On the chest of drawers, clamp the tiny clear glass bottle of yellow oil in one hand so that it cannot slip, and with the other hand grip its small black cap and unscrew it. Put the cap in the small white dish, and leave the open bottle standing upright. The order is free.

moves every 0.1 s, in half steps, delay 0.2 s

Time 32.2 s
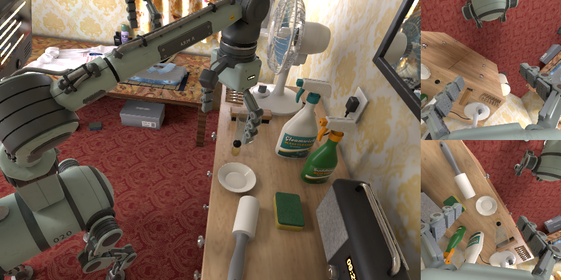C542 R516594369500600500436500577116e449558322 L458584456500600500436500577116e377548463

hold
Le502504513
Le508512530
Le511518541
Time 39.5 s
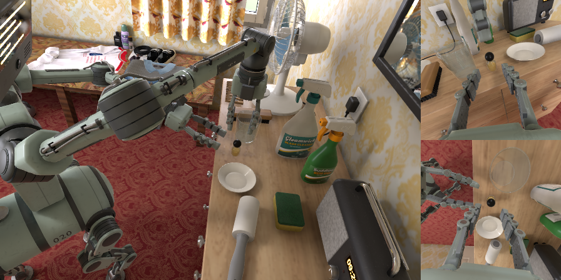C542 R532624407500600500597500478046e474570345 L518643412590529467465501406051e407643495

R500518500500502500500 L530516487e517494478
R500518500500504500500 L533514487e516498477
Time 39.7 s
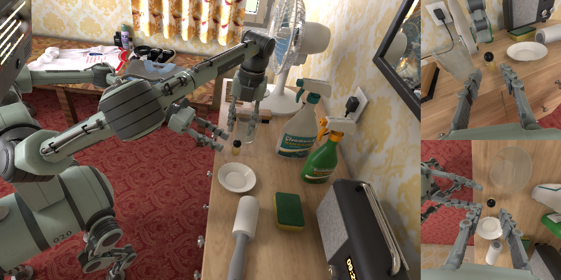C542 R532625407500600500597500477040e474570345 L519644411590529467465500406045e408643493

R501518498500504500500 L532512488e517498475
R500518500 L529512489e516496477
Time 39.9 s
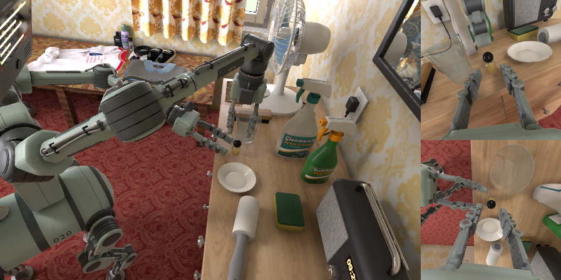C542 R532627407500600500597500476040e475570345 L524646410590529467465500406045e410643491

R500514500500502500500 L524508491e511500481
R500508500 L516506496
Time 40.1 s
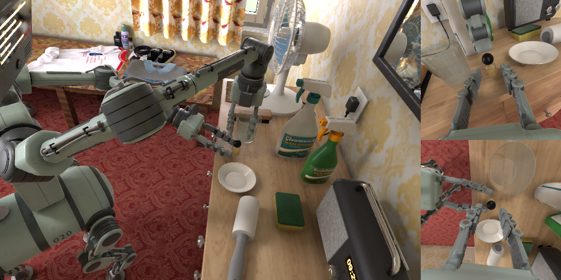C542 R533629407500600500597500475040e475571344 L528647408590530467465500406045e412642488

L508502498
R500500500
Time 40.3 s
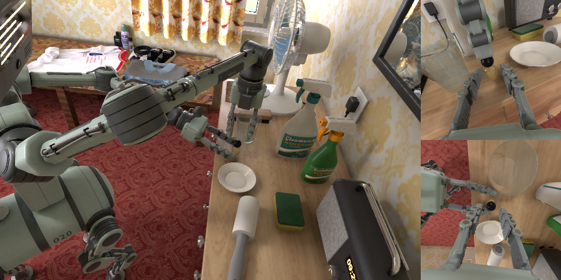C542 R533631407500600500597500474040e475571344 L530648407590530467465500406045e413642485

hold
L500500500500500500460
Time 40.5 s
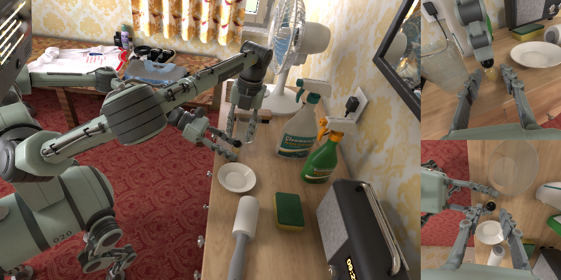C542 R533631407500600500597500474040e475571344 L531648407590530467465500406045e414642485

L500500500500500500460
L500500500500500500460
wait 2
L500500500500500500460
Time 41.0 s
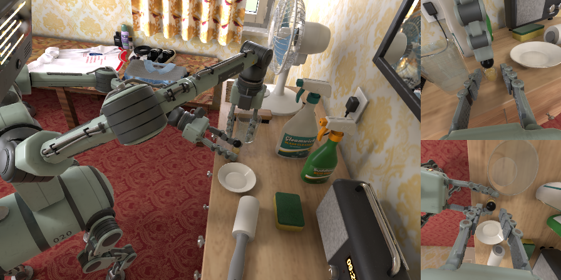C542 R533631407500600500597500474040e475572344 L531648407590529467465500406045e414642485

hold
hold
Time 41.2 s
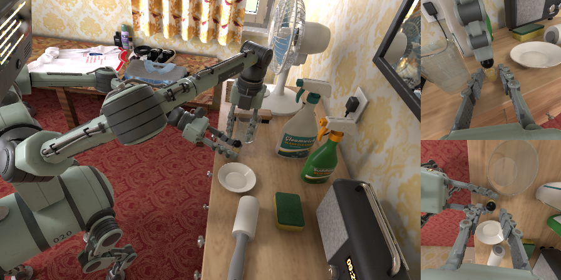C542 R533631407500600500597500474040e475571344 L531648407590529467465500406029e414642485

hold
hold
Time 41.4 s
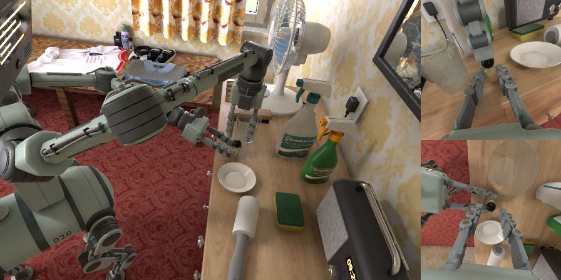C542 R533631407500600500597500474040e475571344 L531648407590529467465500406027e414642485

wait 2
R500508500500502500497
R500516500
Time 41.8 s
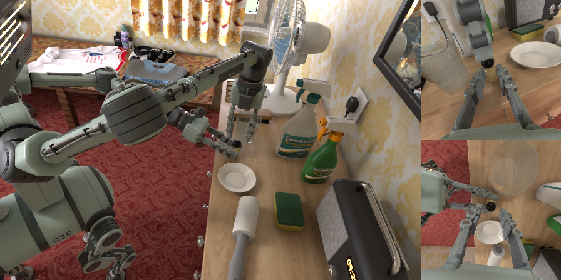C542 R533631407500600500597500474040e475571344 L531648407590529467465500406027e414642485

R500524500
R500528500
